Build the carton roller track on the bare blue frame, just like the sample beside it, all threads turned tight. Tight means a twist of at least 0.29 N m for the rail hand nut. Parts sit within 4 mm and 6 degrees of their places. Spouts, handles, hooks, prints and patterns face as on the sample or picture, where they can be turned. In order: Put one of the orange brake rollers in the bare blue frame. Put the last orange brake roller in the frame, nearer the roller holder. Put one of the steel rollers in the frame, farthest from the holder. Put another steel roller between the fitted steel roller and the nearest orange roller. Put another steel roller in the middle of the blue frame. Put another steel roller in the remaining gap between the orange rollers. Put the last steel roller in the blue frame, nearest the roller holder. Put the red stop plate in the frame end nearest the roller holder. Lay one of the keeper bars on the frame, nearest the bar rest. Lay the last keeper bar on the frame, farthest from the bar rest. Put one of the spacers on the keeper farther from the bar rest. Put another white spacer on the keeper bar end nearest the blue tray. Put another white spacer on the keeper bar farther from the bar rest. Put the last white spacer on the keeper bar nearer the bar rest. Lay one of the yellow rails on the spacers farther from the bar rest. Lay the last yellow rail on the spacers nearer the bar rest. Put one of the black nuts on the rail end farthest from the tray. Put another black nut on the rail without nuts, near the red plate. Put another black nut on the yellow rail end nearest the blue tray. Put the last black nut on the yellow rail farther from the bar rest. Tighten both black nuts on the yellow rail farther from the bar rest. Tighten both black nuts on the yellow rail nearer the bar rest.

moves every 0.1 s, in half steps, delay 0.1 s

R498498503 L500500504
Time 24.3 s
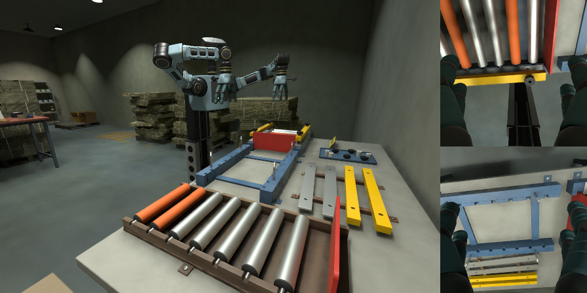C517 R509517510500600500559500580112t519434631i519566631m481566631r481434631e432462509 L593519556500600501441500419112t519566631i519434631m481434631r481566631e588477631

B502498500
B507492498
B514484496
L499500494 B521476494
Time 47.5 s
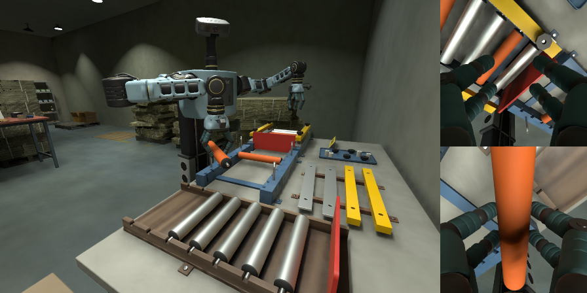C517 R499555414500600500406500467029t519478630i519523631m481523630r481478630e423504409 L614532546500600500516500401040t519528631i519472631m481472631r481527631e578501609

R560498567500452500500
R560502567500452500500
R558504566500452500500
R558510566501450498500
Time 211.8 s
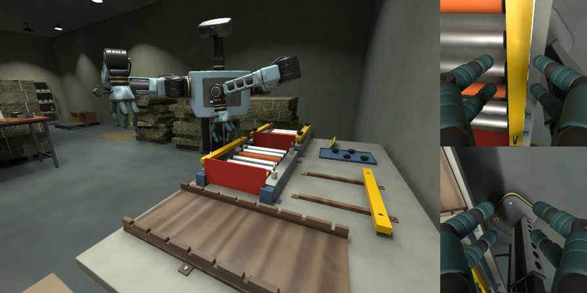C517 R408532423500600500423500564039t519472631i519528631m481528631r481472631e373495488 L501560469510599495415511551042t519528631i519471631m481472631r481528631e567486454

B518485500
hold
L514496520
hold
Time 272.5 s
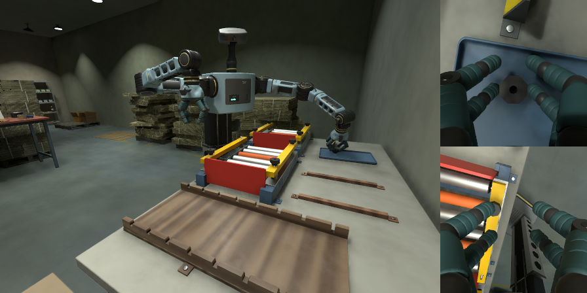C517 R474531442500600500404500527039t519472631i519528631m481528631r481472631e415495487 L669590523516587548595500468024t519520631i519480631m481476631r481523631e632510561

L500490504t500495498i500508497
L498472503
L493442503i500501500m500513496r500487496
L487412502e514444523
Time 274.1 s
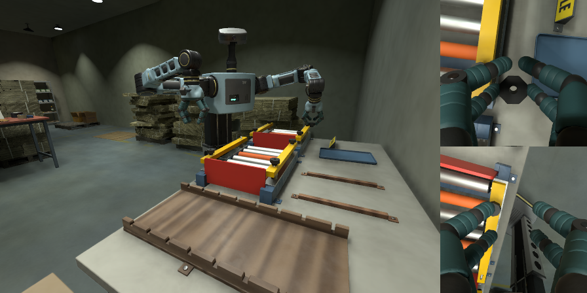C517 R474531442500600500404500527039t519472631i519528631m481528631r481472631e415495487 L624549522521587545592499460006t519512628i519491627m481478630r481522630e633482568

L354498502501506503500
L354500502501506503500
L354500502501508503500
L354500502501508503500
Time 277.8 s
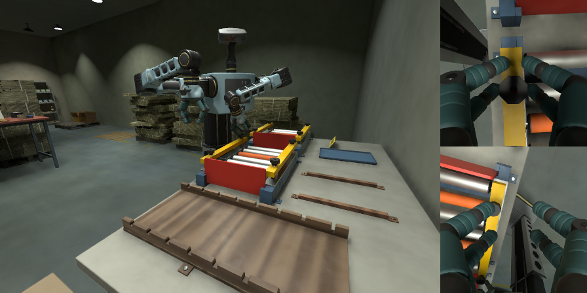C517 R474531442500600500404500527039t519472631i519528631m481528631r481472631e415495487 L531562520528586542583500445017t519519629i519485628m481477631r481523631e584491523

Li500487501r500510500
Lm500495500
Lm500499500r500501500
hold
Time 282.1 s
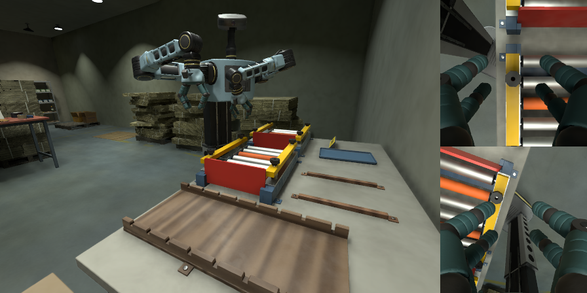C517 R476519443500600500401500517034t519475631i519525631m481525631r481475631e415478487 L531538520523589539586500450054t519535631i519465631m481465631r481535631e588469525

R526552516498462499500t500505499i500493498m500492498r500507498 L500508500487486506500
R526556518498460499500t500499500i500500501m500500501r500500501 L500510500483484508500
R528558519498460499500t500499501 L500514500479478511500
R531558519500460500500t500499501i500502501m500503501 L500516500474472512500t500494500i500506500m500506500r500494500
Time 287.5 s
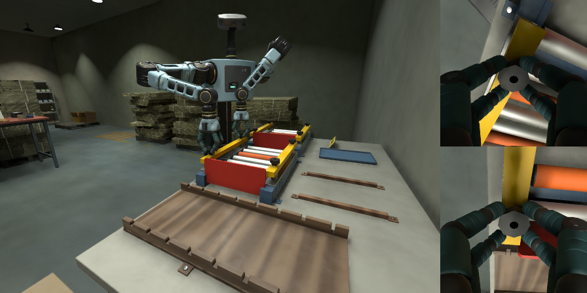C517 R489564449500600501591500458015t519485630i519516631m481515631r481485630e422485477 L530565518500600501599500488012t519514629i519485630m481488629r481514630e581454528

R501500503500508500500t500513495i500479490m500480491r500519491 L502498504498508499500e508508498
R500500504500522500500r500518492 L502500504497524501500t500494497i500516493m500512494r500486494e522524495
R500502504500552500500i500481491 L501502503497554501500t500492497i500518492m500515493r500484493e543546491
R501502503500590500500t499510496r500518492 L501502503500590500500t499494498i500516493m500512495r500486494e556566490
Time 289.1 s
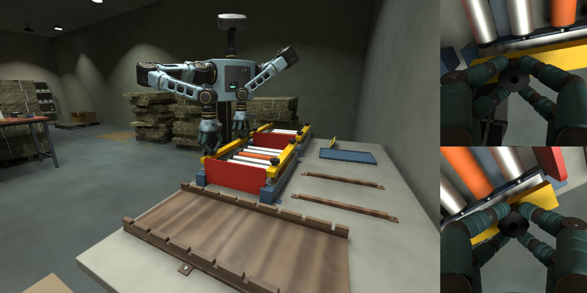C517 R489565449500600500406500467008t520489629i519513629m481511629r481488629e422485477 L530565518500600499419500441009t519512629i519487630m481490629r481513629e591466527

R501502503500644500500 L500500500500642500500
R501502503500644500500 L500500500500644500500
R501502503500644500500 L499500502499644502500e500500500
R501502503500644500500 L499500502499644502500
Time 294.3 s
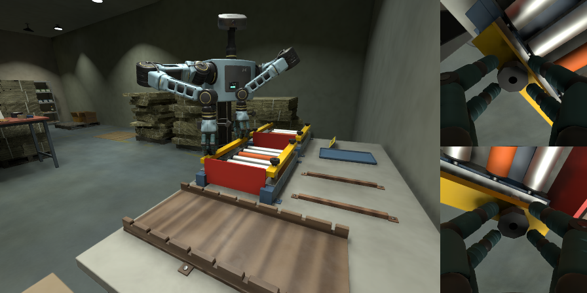C517 R489565449500600500495500400031t518477631i519524631m481524631r481477631e422485477 L530565518500600500547500412030t518523631i519476631m481477631r481524631e592467527

R501498503500364500500 L501500503500376500500
R501498503500364500500 L501500503500410500500
R501498503500382500500t500511500i500489500m500488500r500511500 L500500504500448500500t500489500i500512500m500511500r500488500
R501498503500414500500 Lt500497499i500506498m500506498r500494498
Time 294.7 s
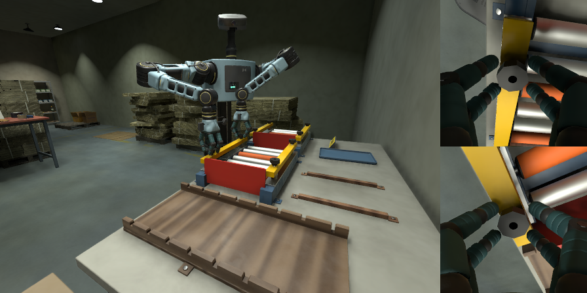C517 R489565449500600501567500426031t518477631i519524631m481524631r481477631e422485477 L530565517500600500594500465030t518523631i519476631m481477631r481524631e592467527

R501500503500448500500t500503499i500497499m500496499r500504499 Lt500497500i500504500m500504500r500496500
Rt500506497i500490496m500490496r500510496 L501498503500498500500t500495500i500505500m500505500r500495500
Rt500511495i500483493m500484492r500517492 Lt500496501i500503501m500503501r500497501
R501498503t500512496i500482493m500483493r500518493 Lt500495500i500504500m500504500r500496500
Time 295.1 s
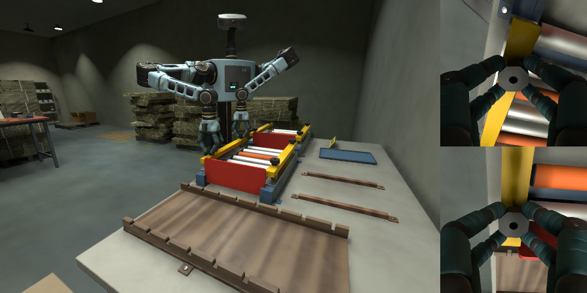C517 R489565449500600501591500458013t519486630i519515630m481513630r481486630e422485477 L530565518500600500597500476015t518515631i519484631m481484631r481515631e592467527

Rt500508497i500487495m500488495r500513494 Lt500497498i500506498m500506498r500495498
Rm500489496r500513495 L501500503t500491496i500514494m500514494r500487494
R501496503500508500500 L501500503500508500500t500486493i500522489m500521489r500480490
R501496503500544500500 L501500503500546500500t500489495i500518491m500518491r500484492
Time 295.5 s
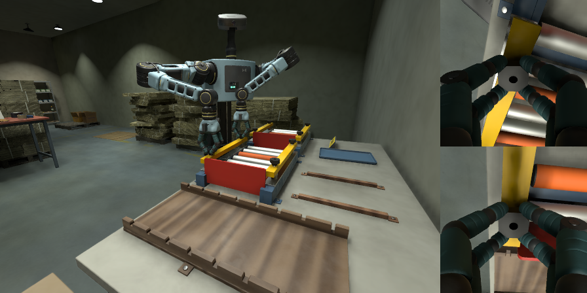C517 R489565449500600501591500458010t519487630i519514630m481513630r481487630e422485477 L530565518500600500597500475011t518514630i519486631m481487631r481513630e592467527

R501498503500586500500 L501498503500588500500t500492497i500514494m500513494r500488495
R501498503500616500500 L501498503500620500500
R501498503499630502500i500486494m500487494r500514494 L501498503498634499500i500515493m500514494r500487494
R501498503499634502500t500509496i500484493m500485493r500516493 L501498503498640499500t500490496i500517492m500516493r500484493
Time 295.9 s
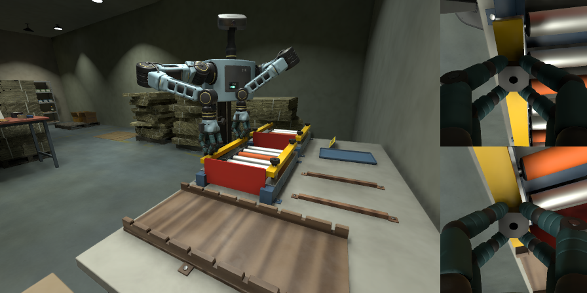C517 R489565449500600501554501416010t519487630i519513630m481513630r481487630e422485477 L530566518500600500567500426010t519513630i519486630m481488630r481512630e592467526

R501498503500636500500t500511496i500482492m500483492r500518492 L501498503498640499500t500488495i500520491m500518492r500482492
R501498503500638500500t500511495i500481491m500482492r500519491 L501498503500640500500i500520490m500519491r500481491
R501498503500638500500 L502498504500640500500i500521490
R501498503500636500500 L502498504499640502500e499494502
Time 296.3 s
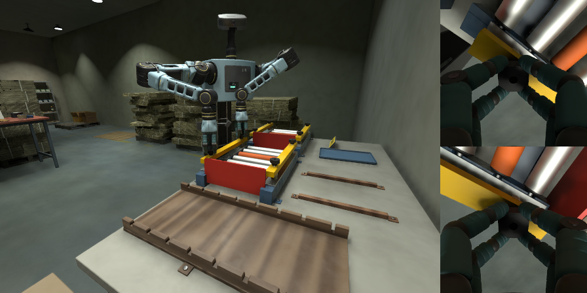C517 R489565449501600501488501401009t519488630i519513630m481512630r481487630e422485477 L530566518501600500503500400010t519512630i519487630m481488630r481512630e592468526

R501496503499636502500 L503498502499642502500
R501496503499636502500 L502498501497642501500
R501498503500638500500 L502498501498640499500
R501498503500636500500 L502498501498640499500
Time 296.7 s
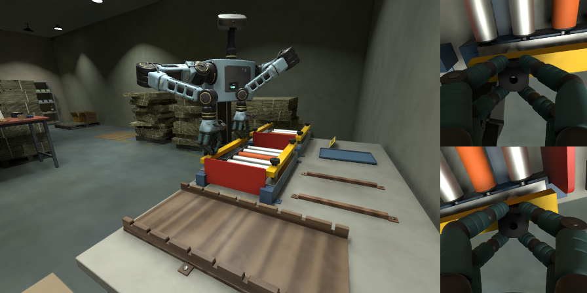C517 R489565449500600500416500446009t519488629i519513630m481512630r481487630e422485477 L530566518500600500423500436009t519512630i519487630m481488630r481512630e592467527

R501498503500636500500 L502498501500640500500
R502498501500636500500 L502498501500640500500
R502496501500638500500 L502498501499640502500
R501496503500638500500 L502498501499640502500
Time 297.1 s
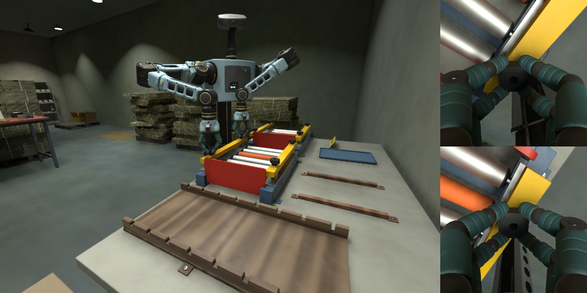C517 R489565449501600500402501522009t519488629i519513630m481512630r481487630e422485477 L530566518500600500401500512009t519512630i519487630m481488630r481512630e593468527

R501498503500636500500 L502498501499642502500
R501498503502636501500 L500498500498642499500
R501498503502636501500 L499498502498640499500e498496499
R501498503502638501500 L499498502498640499500
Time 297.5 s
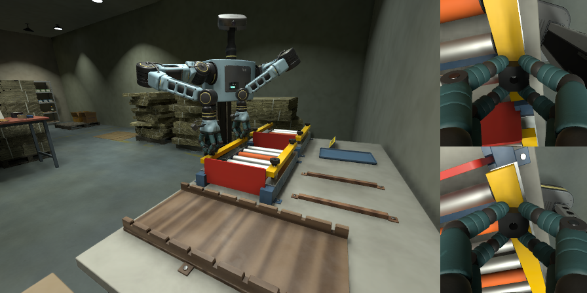C517 R489566449500600500438500579009t519488629i519513630m481512630r481487630e422485477 L530566518500600500433500574009t519512630i519487630m481488630r481512630e593468527

R501498503500636500500 L499498502500640500500
R501498503499636502500t499510497i501481491m501483492 L499498502500640500500
R501496503499636502500 L501498503500640500500
R501498503500638500500 L501498503499640502500
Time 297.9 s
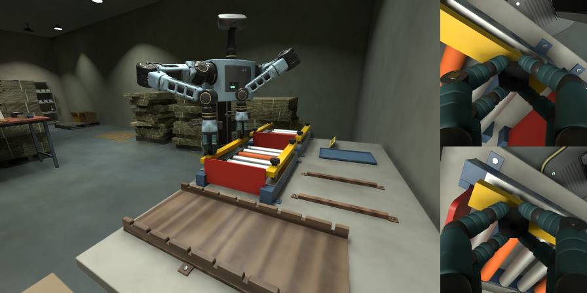C517 R489566449500600500512500599009t519488630i519513630m481512630r481487630e422485477 L530566518500600501506499600009t519512630i519487630m481488630r481512630e593468526

R501498503500638500500 L501498503499642502500
R501498503500636500500 L501498503500642500500
R501498503500636500500t499510496i501481491m501483492r501519491 L501498503500636500500t499491496i501516493m501514494r501486494e496496500
R501498503500636500500 L501498503500606500500t500497499i500505498m500505498r500495498
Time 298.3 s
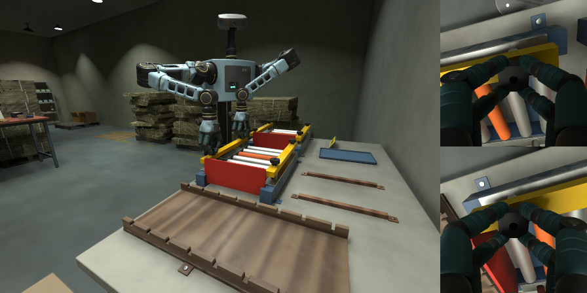C517 R489566449500600500585500553009t519488630i519513630m481512630r481487630e422486477 L530566518500600501583499556010t519513630i519487630m481488630r481512630e593468526

R501498503500632500500t499508497i501485493m501487494r501515493 L501498503500570500500t500501500i500499500m500499500r500501500
R501498503500604500500t500503499i500495498m500495498r500505498 L501498503500536500500t500503500i500497500m500497500r500503500
R501498503500570500500t500499500i500501500m500501500r500499500 Lt500505500i500496500m500495500r500505500
R501498503500536500500t500497500i500503500m500503500r500497500 Lt499509500i500492500m500490500r500509500
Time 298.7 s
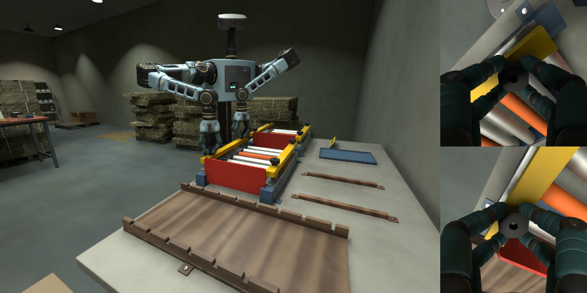C517 R489566449500600500600500493011t519486630i519514630m481513630r481486630e422486477 L530566517500600501596500528016t519516630i519483631m481485630r481516630e593468526

Rt500495500i500505500m500505500r500495500 Lt499509500i500492500m500490500
R501498503t500491500i500509500m500509500r500491500 Lt499505500i500495500m500494500
Rt500491501i500510501m500509501r500491501
Rt500495501i500505501m500505501r500495501 Lt500500501m500500501
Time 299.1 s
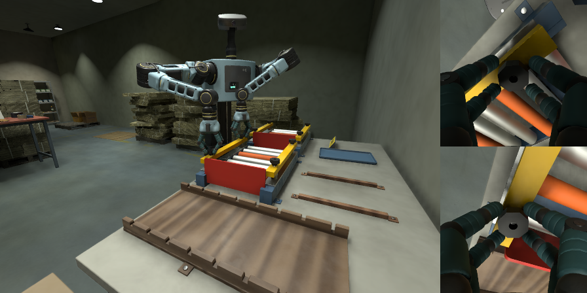C517 R489566449500600501599500486024t519480630i519520630m481520630r481480630e422486477 L530566517500600501596500528031t518524630i519477631m481477630r481523631e593468526

Lr500500501
R501498503500476500500 L501500503500476500500
R501498503500434500500 L501500503500434500500
R501498503498396499500 L501500503500394500500
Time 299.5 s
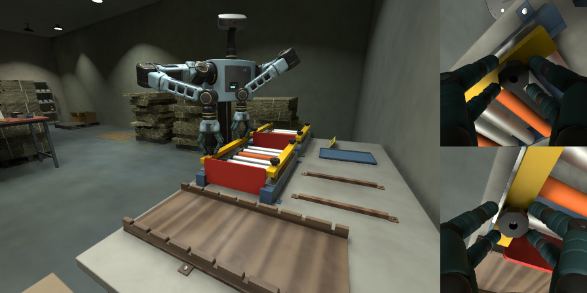C517 R489565449500600501600500499031t519476631i519523631m481523631r481477631e422486477 L530566517500600501592499540031t518524631i519476631m481477631r481523631e593468526

R501498503499374497500 L501498503500370500500
R500498504500368500500 L500498504500362500500
R500498504500364500500 L500498504500360500500
R501498503500364500500 L500500504500360500500e496496500
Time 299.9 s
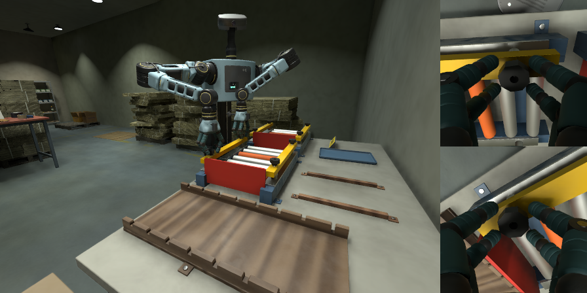C517 R489565449500600501575500566031t519476631i519523631m481523631r481477631e422485477 L530566518500600501539499592031t519524631i519476631m481477631r481523631e593468527

R501498503500364500500 L501500503500360500500
R501498503498364499500 L501500503500358500500
R501498503498364499500 L501498503500358500500
R501498503498364499500 L502498504500360500500
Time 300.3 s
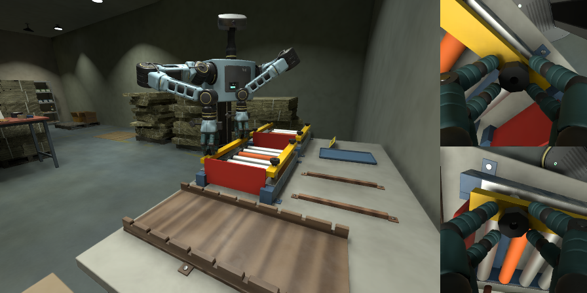C517 R489565449500600500506500600031t519476631i519523631m481523631r481477631e422485477 L530566517500600501459499591031t519524631i519476631m481477631r481523631e593468527

R501498503500364500500 L502498504500360500500e496498500
R501498503500364500500 L501500503500360500500
R501498503500364500500 L501500503500360500500
R500498504500362500500 L501500503500360500500
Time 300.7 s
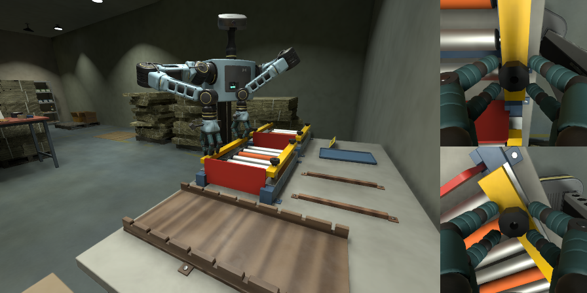C517 R489565449500600501434500575031t519476631i519523631m481523631r481477631e422486477 L530566517500600500406500534031t519524631i519476631m481477631r481523631e593467527

R500498504500362500500 L500500504500360500500
R500498504500364500500 L500500504500358500500e494498499
R501500503499364497500 L501498503500358500500
R501500503499364497500 L501498503500360500500
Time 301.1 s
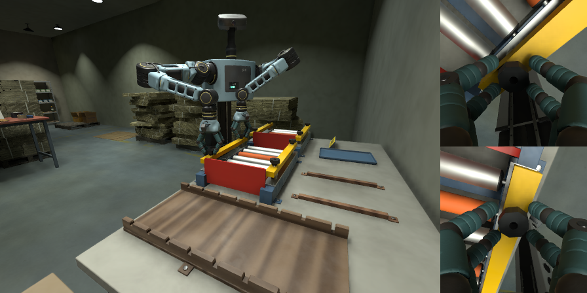C517 R489565449500600501401499515031t519476631i519523631m481523631r481477631e422486477 L530566518500600500407500464031t519524631i519476631m481477631r481523631e593468527

R501498503499364497500 L501498503502360501500
R501498503500364500500 L501500503502360501500e496498500
R501498503500364500500 L501500503500358500500
R501498503500364500500 L501500503500360500500
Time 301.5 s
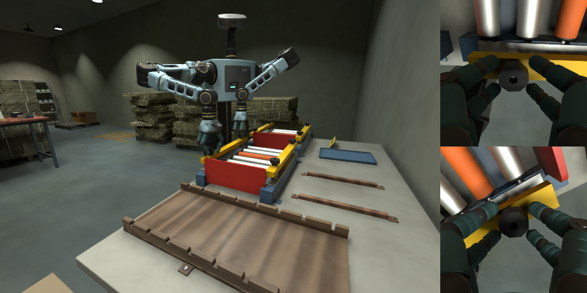C517 R489565449500600501419500441031t519476631i519523631m481523631r481477631e422485477 L530566518500600500461500408031t519524631i519476631m481477631r481523631e593467527

R501498503498364499500 L500500504500360500500
R501498503498364499500 L500500504500360500500
R501498503498364499500 L501500503503358499500
R501498503500364500500 L501498503502360501500
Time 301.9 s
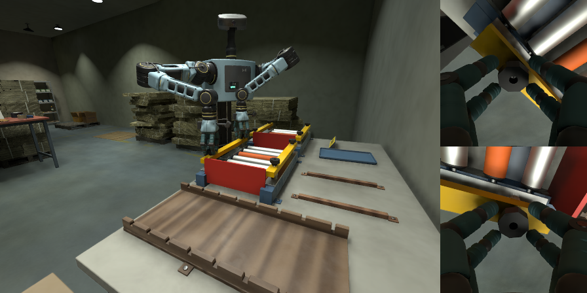C517 R489565449500600500494500400031t519476631i519523631m481523631r481477631e422485477 L530566518500600500549500413031t519524631i519476631m481477631r481523631e592467526

R501498503500362500500 L501498503502360501500e496500500
R501498503500362500500 L501498503500378500500
R500498504500364500500 L501500503500412500500
R500498504500382500500t500512500i500489500m500489500r500511500 L501500503500448500500t500488500i500511501m500511500r500489500
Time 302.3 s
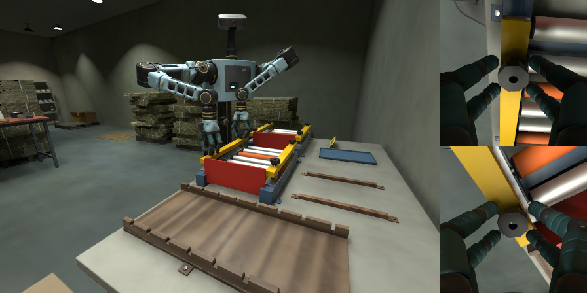C517 R489565449500600500560500420031t519476631i519523631m481523631r481477631e422485477 L530566518500600500592500461031t519524631i519476631m481477631r481523631e592467526

R501500503500414500500t500505499i500495499m500494499r500506499 L500500504500476500500
R501500503500450500500t500504500i500497500m500496500r500504500 Lt500498499i500503499m500504499r500496499
R501498503500476500500t500503500i500495500r500505500 Lt500495497i500509496m500510496r500490496
Rt499500500i500496500r500500501 Lt500489495i500515493m500517493r500484493
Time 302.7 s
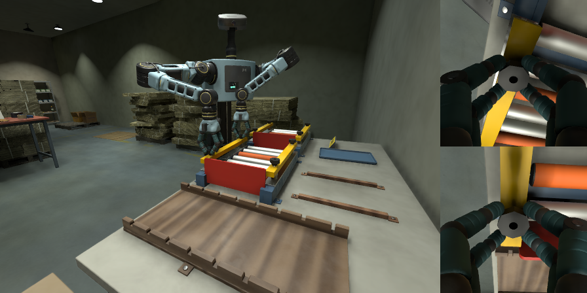C517 R489565449500600500590500456019t519483631i519518631m481517631r481482631e422485477 L530566518500600500597500476017t519517631i519484631m481484631r481515631e592467526

Ri500496500r500499500 Lt500490496i500514494m500516493
Rt500504499i500496499m500495499r500505498 Li500511496m500514494r500487495
Rt500511496i500488495m500486495r500515494 Lt500492497r500488495
Rt500515494i500481491m500480491r500521491
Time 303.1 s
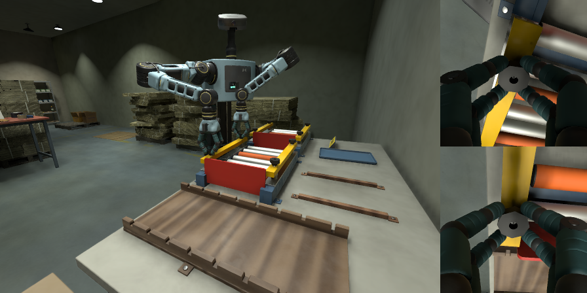C517 R489565449500600500591500458015t519484631i519515631m481516631r481484631e422485477 L530566518500600500597500476011t519514630i519487630m481486630r481512630e591467526

Rt500511495i500486493m500485493r500515494
R501498503t500510496i500487494m500485494r500512495
Rm500486494r500513494 L502496504
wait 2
R501498503500544500500 L501496506500544500500t499490496i500514494m500517492r500485493
R501498503500588500500 L501496506500590500500t499489496i500516493m500519491r500483492
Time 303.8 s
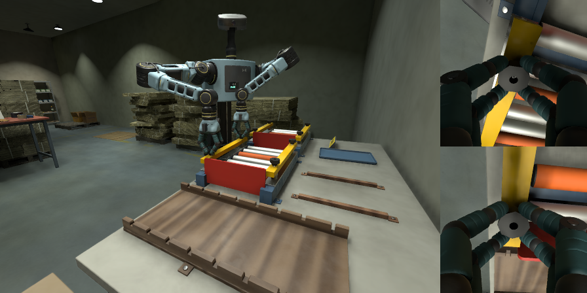C517 R489565449500600500589500454009t520487630i519513630m481514630r481488630e422485477 L530566518500600500596500472011t519514630i519487630m481487630r481512630e592467526

R501498503500620500500 L500496504500624500500t500489495i500518491m500520490r500482491
R501498503500632500500t499509497i500486495m500485494r500514494 L500496504498636499500i500517492
R501498503500636500500t499511496i500484493m500483493r500516493 L502496504497640501500
R501498503500636500500t499512495i500482492m500481491r500519491 L502496504497642501500
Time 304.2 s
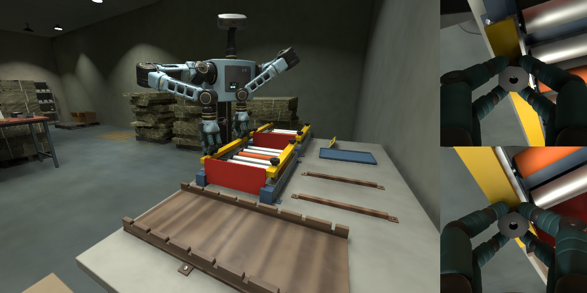C517 R489566449500600500536500407008t520488630i519512630m481514630r481488630e422485477 L530566518500600500552500415010t519513629i519487630m481487630r481512630e592467526

R501498503500636500500t499513494i500481490m500479490r500520490 L502496504500642500500
R501498503499636502500i500481491 L502496504498642499500
R501496503499636502500t499512495 L502496504498642499500
R501496503500636500500 L501496503497640501500e497496501
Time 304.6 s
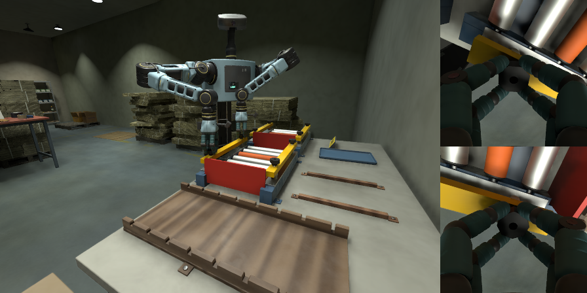C517 R489566449500600500460500408006t520489629i519511630m481513630r481488630e422486477 L530566518500600500474500404010t519513629i519487630m481488630r481512630e592468526

R501496503500638500500 L501496503499640502500
R501496503500638500500 L501496503500640500500
R501496503499636502500 L501496503500642500500
R501496503499636502500 L501496503497642501500
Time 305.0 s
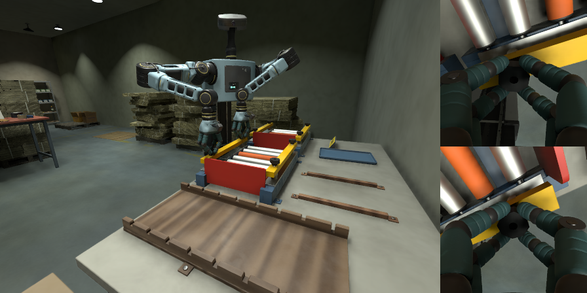C517 R489566449500600501407500464006t520489630i519511630m481513630r481488630e422486477 L530566518500600501412500452010t520513629i519487630m481488630r481512630e592468526

R501498503500636500500 L501496503499642502500
R501498503500636500500 L501496503499640502500
R501496503500636500500 L501496503499640502500e497494501
R501496503500638500500 L501496503499640502500
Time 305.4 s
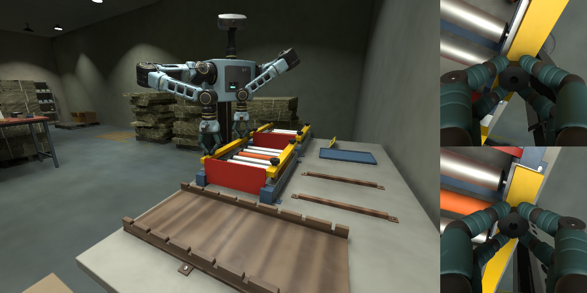C517 R489566449500600500405500531006t520489629i519511630m481513630r481488630e422485477 L530566518500600501402499521010t520513629i519487630m481488630r481512630e593468527

R501496503500638500500 L501496503497642501500
R501498503502636501500 L501496503498642499500
R501498503502636501500 L501496503498640499500
R501496503501636503500 L501496503500640500500
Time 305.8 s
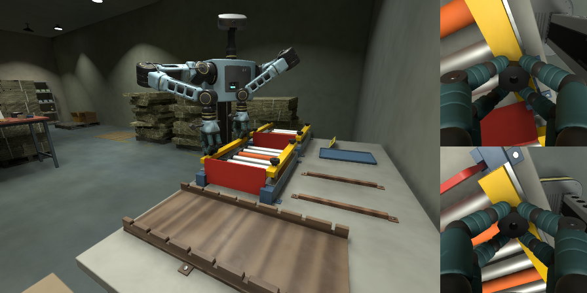C517 R489566449501600501464500593006t520489629i519511630m481513630r481488630e422485477 L530566518500600500457500590010t520513629i519487630m481488630r481512630e592468526

R501496503499636502500 L500496504500640500500
R501498503499636502500 L500496504500642500500t498490496i501517492m501519491r501482491
R501498503500638500500 L500496504500642500500
R501496503500638500500 L500496504500642500500
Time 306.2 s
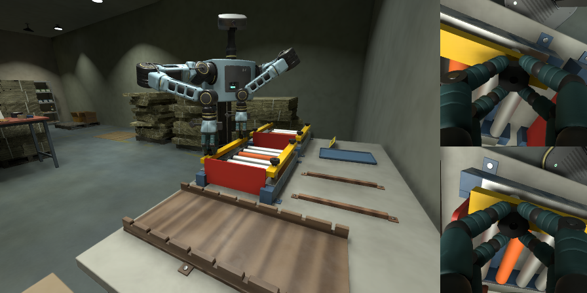C517 R489566449500600500540500591006t520490629i519512630m481513630r481489630e422486477 L530566518500600501536499593010t519513630i519487630m481488630r481512630e592468526

R501496503500638500500 L500496504499640502500i501517492m501519491r501482491
R501496503500636500500 L500496504499634502500t499492497i501513494m501515493r501486494
R501496503500636500500 L500496504500606500500t500497499i500504498m500505498r500495498
R501496503500630500500m500481491 L500496504500570500500t500501500i500499500m500499500r500501500
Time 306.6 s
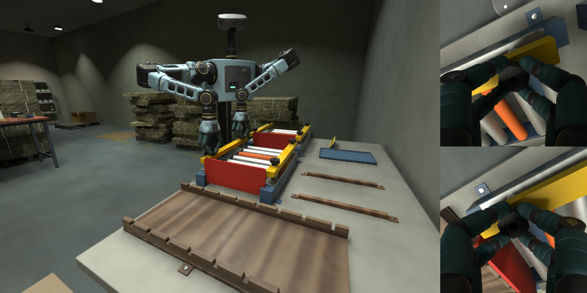C517 R489566449500600500589500545006t520489629i519512630m481513630r481489630e422486477 L530566518500600500587500549010t519514630i519487630m481487630r481512630e593469526

R501496503500602500500t499506497i500488494m500487494r500513494 L500496504500536500500t500503500i500497500m500497500r500503500
R501496503500570500500t499495500i500501499m500500499r500499499 L500498504500516500500t500505500i500496500m500495500r500505500
R501496503500536500500t499488501i500510501m500509501r500489501 Lt500508500i500492500m500491500r500509500
R500498504500516500500t499488501i500512501m500510501r500488501 Lt500507501i500493501m500491500r500510500
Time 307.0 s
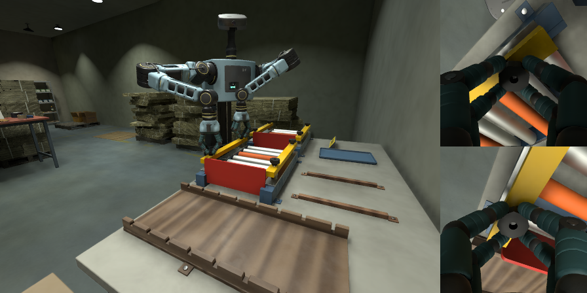C517 R489566449500600500599500489013t519485630i519514630m481515630r481486630e422486477 L530566518500600501596500528021t519519630i519482630m481482631r481518630e593469526

Rt499489501i500513501m500511501r500488501 Lt500504501m500495501r500507501
Rt499495501i500507501m500506501r500493501 Lr500502501
R501498503t500500501i500502500m500502500r500498500
Ri500499500m500499500r500501500 Lr500499500
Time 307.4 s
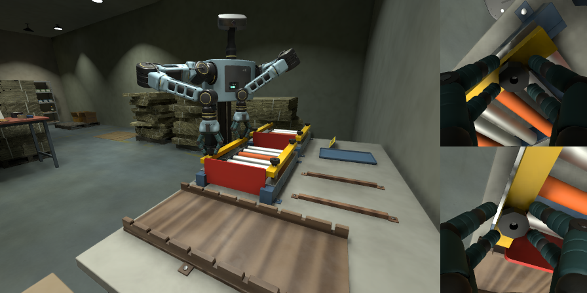C517 R489566449500600500599500486034t518475631i519525631m481524631r481475631e422486477 L530566518500600501596499528029t519523631i519478631m481477631r481524631e593469526

hold
hold
L502500501
hold
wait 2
